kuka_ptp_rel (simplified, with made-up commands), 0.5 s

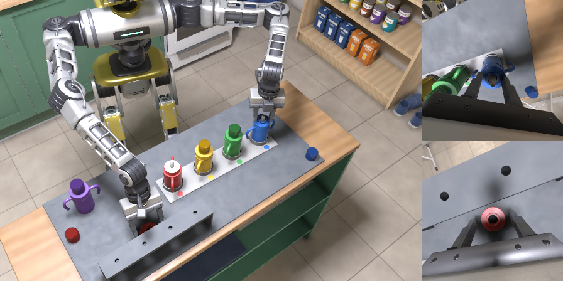R joints 93 6 -125 41 -70 52 25, 665 -104 49, 34 5 -94, 15 -99 0, 73. L joints 94 70 -93 101 -89 90 -166, 429 360 129, 1 0 -100, 29 96 0, 42. Torso joints 390. Base. Camera 1234 -151 1185, -57 23 -79, 33 94 4

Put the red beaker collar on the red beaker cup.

R: PTP_REL {A1 -3.16, A2 -0.51, A3 0.28, A4 -2.10, A5 -0.17, A6 -1.99, A7 -1.45}
R: GRIP(32.5)
L: PTP_REL {A1 6.60, A2 -0.70, A3 1.40, A4 -1.41, A5 3.45, A6 6.96, A7 3.49}
SET_torso({t1 1.6})
